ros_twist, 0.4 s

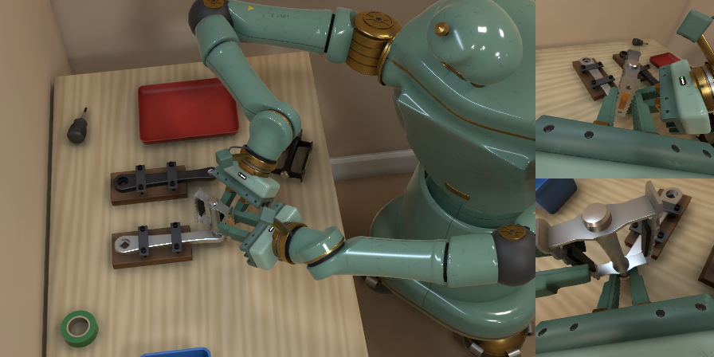R 610 -258 842, 70 -6 -71, -6 -100 2, 16. L 625 -221 901, 6 -93 -37, -100 -6 0, 23. Camera 1229 377 2216, -44 -37 -81, -62 78 -2

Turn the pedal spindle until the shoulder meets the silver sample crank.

right_twist: {linear: {x: 0.000, y: 0.000, z: 0.000}, angular: {x: 0.00, y: 0.00, z: -0.02}}
right_gripper: {position: 0.027}
left_twist: {linear: {x: 0.001, y: 0.001, z: 0.000}, angular: {x: 0.00, y: 0.00, z: 0.00}}
left_gripper: {position: 0.021}
